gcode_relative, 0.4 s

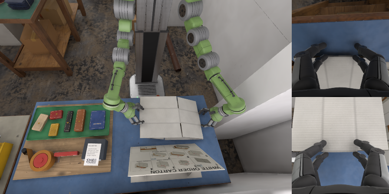R 621 -132 891, 4 59 -81, 100 -6 1, 69, tips 18 -43 147, 18 43 147, -18 43 147, -18 -43 147. L 649 314 821, -2 -35 -94, 100 -7 0, 70, tips 18 43 147, 18 -43 146, -18 -43 147, -18 44 147. Base. Camera 925 -164 1713, -47 8 -88, 8 100 5

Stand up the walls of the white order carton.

T1 G91 G1 X0.2 Y2.5 Z11.4 A2.1 B-0.2 C-0.1 S69.9
T1 M100 (ring) 0.0 -1.2 0.4
T2 G91 G1 X-0.5 Y-0.2 Z-0.3 A0.0 B0.4 C-0.3 S69.9
